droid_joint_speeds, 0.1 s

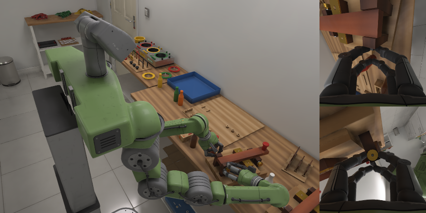R joints 32 14 49 29 132 -156 -100, 534 -236 105, 6 92 -40, -90 22 37, 24, tips 18 -20 146, 18 20 146, -18 8 143, -18 -7 143. L joints -39 -7 71 47 18 -99 54, 552 -117 93, 49 -13 -86, -84 20 -51, 8, tips 18 12 146, 18 -12 146, -18 -7 145, -18 4 145. Torso joints 709. Base. Camera -140 -634 961, 44 67 -59, 85 -52 4

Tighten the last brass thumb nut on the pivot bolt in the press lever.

[0.18, -0.82, -0.37, 1.77, -0.67, 1.09, -2.31, 0.78, 0.000, 0.000, 0.000, 0.000, 0.013, 0.002, 0.000, 0.009, 0.000, 0.000, -0.009, 0.000, 0.01, 0.02, -0.02, -0.02, 0.00, 0.01, -0.01, 1.00, 0.000, 0.000, 0.000, 0.000, 0.000, 0.000, 0.000, 0.000, 0.000, 0.000, 0.000, 0.000, 0.000, 0.000, 0.000, 0.00]
